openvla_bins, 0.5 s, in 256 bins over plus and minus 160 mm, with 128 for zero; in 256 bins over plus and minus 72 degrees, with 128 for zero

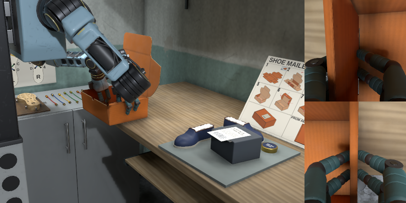R -91 34 1377, 18 88 43, 58 26 -77, 3, tips 18 -11 128, 19 9 128, -19 8 128, -19 -11 127. L -232 -1 1581, 6 80 60, 55 47 -69, 6, tips 18 9 128, 19 -13 129, -19 -11 129, -19 10 126. Base. Camera 1376, 1 -95 -31

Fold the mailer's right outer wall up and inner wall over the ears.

132 120 127 128 128 128 0 128 130 126 128 124 125 128 124 125 128 131 126 133 116 125 127 128 128 0 128 128 128 128 128 128 128 128 128 128 128 128 128 128 128
